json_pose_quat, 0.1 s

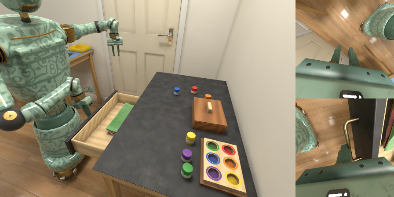R 417 -70 719, 27 0 -96, 96 2 27, 0. L 374 395 950, -1 0 -100, -86 -51 0, 24. Base. Camera 954 -589 1298, -26 79 -56, 95 31 1
{"right": {"position": [0.417, -0.070, 0.719], "rotation": [0.098, 0.695, 0.707, 0.093], "gripper": 0.000}, "left": {"position": [0.374, 0.395, 0.950], "rotation": [0.000, -0.869, 0.496, 0.004], "gripper": 0.024}, "base": [0.000, 0.000, 0.000]}

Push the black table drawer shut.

{"right": {"position": [0.438, -0.070, 0.719], "rotation": [0.109, 0.693, 0.705, 0.107]}, "left": {"position": [0.375, 0.396, 0.949], "rotation": [-0.001, -0.869, 0.496, 0.004]}}
